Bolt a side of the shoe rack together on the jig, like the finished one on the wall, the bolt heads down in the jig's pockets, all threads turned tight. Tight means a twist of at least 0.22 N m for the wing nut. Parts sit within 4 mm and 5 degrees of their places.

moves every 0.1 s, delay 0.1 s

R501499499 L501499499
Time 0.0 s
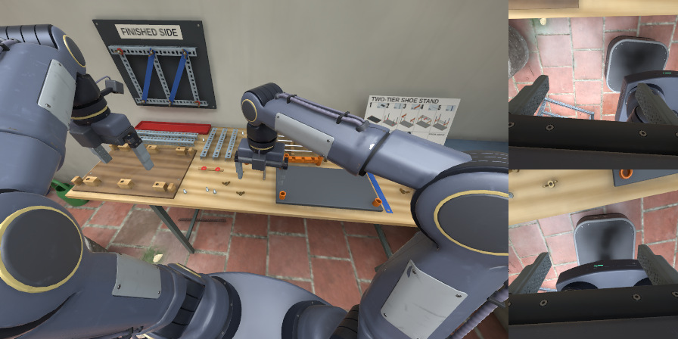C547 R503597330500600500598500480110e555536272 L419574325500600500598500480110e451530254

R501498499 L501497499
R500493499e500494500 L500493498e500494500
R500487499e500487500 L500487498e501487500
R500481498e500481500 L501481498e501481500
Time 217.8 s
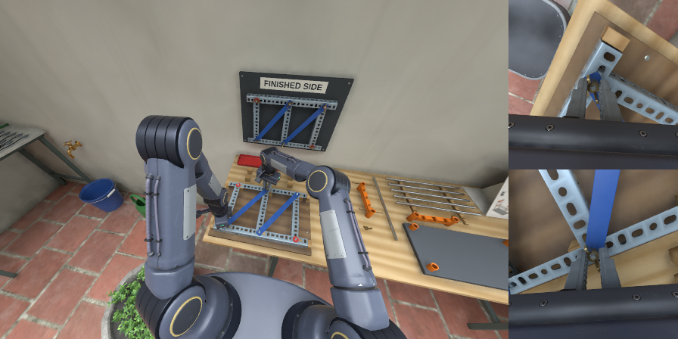C547 R516682385500600500414500552014e549592321 L464682334500600500478500597014e459548312

R500499499501524500500 L500499499500524500500
R500499499501548500500 L500499499500547500500e483502504
R500499499500558500500 L500499499500557500500
R500499499500556500500 L500499499500556500500
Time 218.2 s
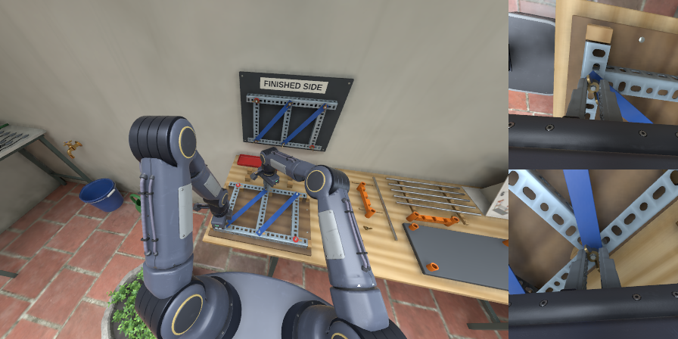C547 R515682385500600500437500578014e548591321 L464682334500600500512500599014e456548313

R500499499501556500500 L500500499500556500500
R500499500501557500500 L500500499500557500500
R500499500500557500500 L500499499500556501500e479505503
R500499500500557500500 L500499499500556501500
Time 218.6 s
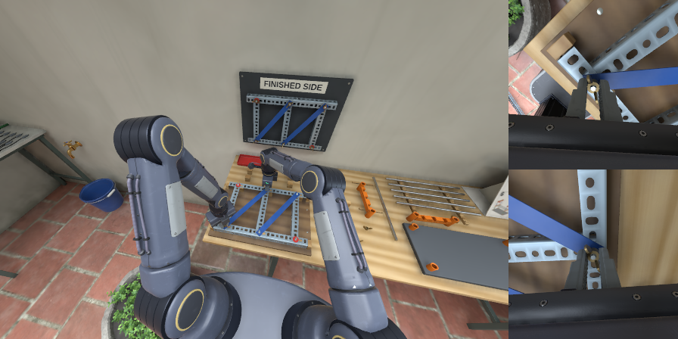C547 R515682385500600500525500597014e544589320 L464682334500600500587500549014e448549314

R501499500501558500500 L500499499500558500500
R501499500501557500500 L500500499500557500500
R501499500501557500500 L500500499500557500500
R501499500501558500500 L500500499500558500500
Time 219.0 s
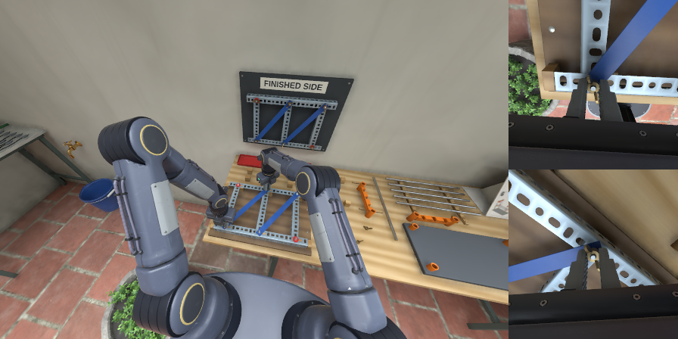C547 R515682385500600500590500545014e540588319 L465682334500600500594500466014e440551315

R501499500501557500500 L500500499500556500500
R501499500500557500500 L500500499500556501500
R501499500500558500500 L500500499501557501500
R501500500501557500500 L500500499501556500500
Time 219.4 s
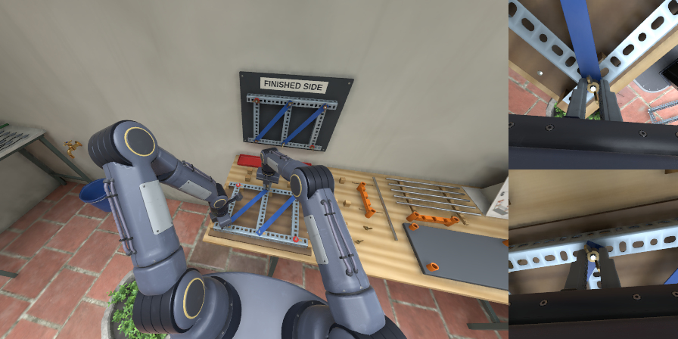C547 R516682385500600500596500472014e536587318 L465682334500600500547500412014e432554316

R501500500501559500500 L500500499500558500500
R501499500501557500500 L500500499500557500500
R501499500500558500500 L500500499500558500500
R501499500500557500500 L500499499501557500500e485510502
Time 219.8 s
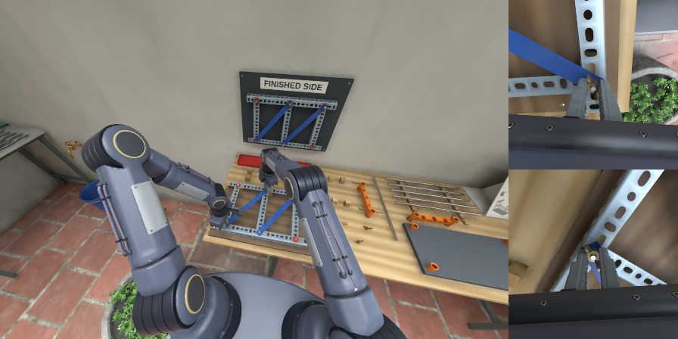C547 R515682385500600500534500406014e532587317 L465682334501600500456500410014e426557317

R501499499501557500500 L500499499501557501500
R501499499501557499500 L500500499500557501500
R501499499500559500500 L500500499500558500500
R501499499500558500500 L500500499500558500500
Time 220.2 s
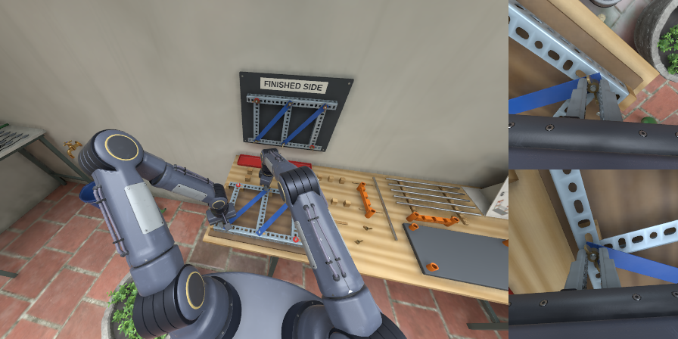C547 R516682385500600500451500413014e527587316 L465682334500600500404500474014e421561317

R501499499501556500500 L500500499501557500500
R501499499501554500510 L500500499500554500510
R501499499500534500506 L500499499500534500506
R501499499500512500500
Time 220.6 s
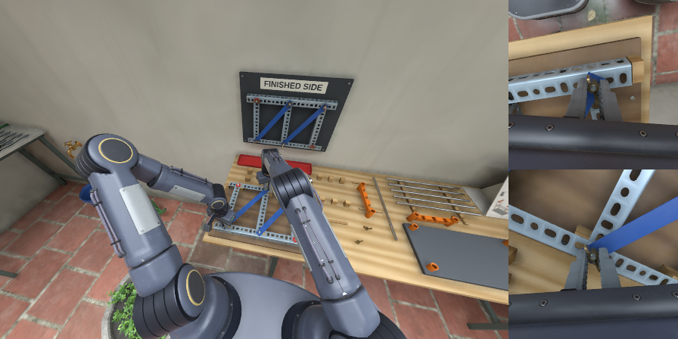C547 R516682385500600500404500473014e523588315 L465682334500600500413500550014e417564317

hold
hold
L501500499500500500500
R500500499500496500526 L501500499500496500526
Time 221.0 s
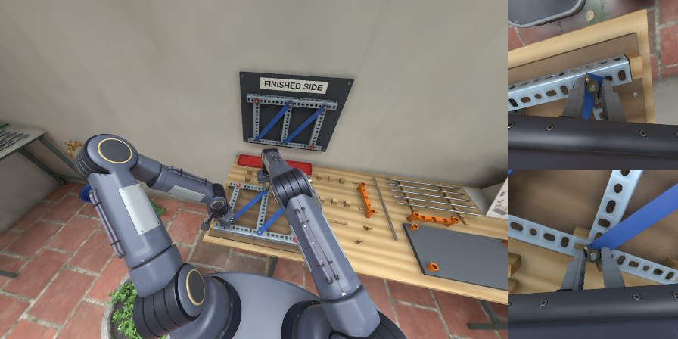C547 R516682385500600500403500477020e522588315 L464682334500600500415500553020e416564317

R500500499500475499500 L501499499500475500500e502499500
R501500499500452499500 L501499499500453500500
R501498499500441500500 L501499499500441501500
R501498499500439500500 L501499499500438501500
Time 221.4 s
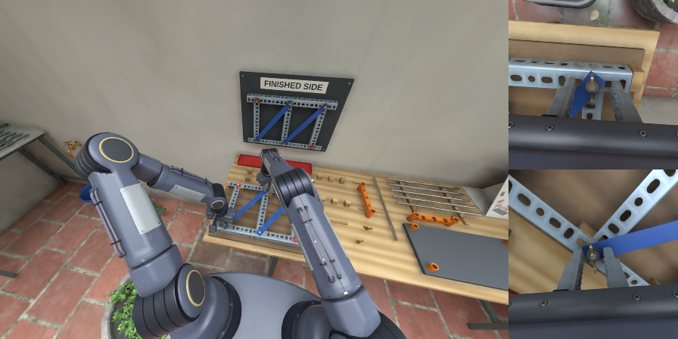C547 R516682385501600500423501436033e524588315 L465682334501600500401501510046e417563317

R501499499500439500500 L501499499500438500500e510494500
R501499498500438500500 L501499498500438500500
R500499498500438500500 L501499498500438500500
R501499499500440500500 L501499499500440500500
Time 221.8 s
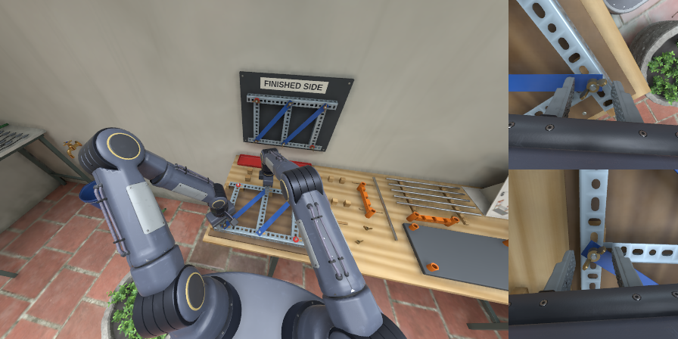C547 R516682385500600501503501400046e529587316 L465682334500600500431500428046e422560317

R501499499500440500500 L500500499500440500500
R501499499500440500500 L500500499500440500500e513494500
R500500499500438500500 L501499499500439501500
R501500499500440499500 L501499499500440501500
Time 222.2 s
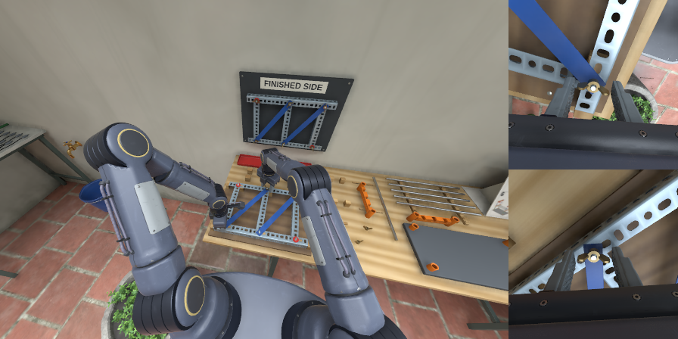C547 R516682385500600501580500440046e534587318 L464682334500600500513500401046e428556316

R501499499500439499500 L501499499500439500500
R501499498500438500500 L500499499500438500500
R501499498500439500500 L500499499500439500500
R501499499500439500500 L501499499500439500500e517495499
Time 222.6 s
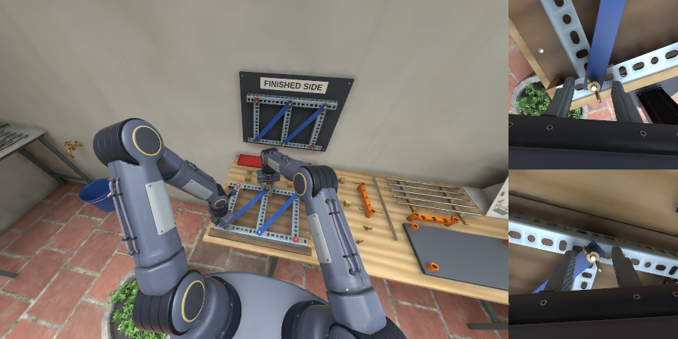C547 R516682385500600501597500525046e539587319 L465682334500600500586500449046e436553316

R500499499500440500500 L501499498500440500500
R500499499500440499500 L500500498500440500500
R501499499500439499500 L501500499500439500500
R501499499500439500500 L501499499500439500500
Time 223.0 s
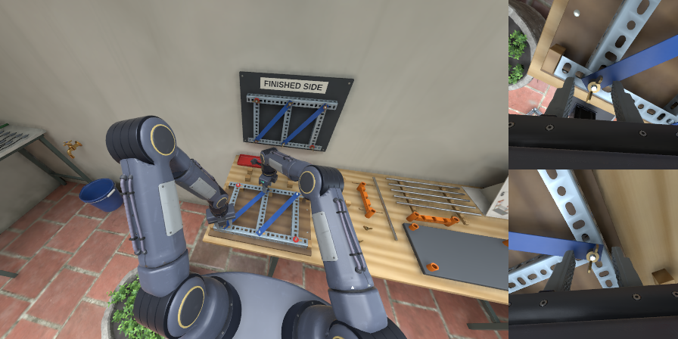C547 R516682385501600501541499591046e543589320 L464682334500600500594500535046e444550315

R501500498500439500500 L501499499500439500500
R500500498500438500500 L500499499500439500500
R500499499500438500500 L500500499500439500500e517499499
R500499499500440500500 L501499499500440500500
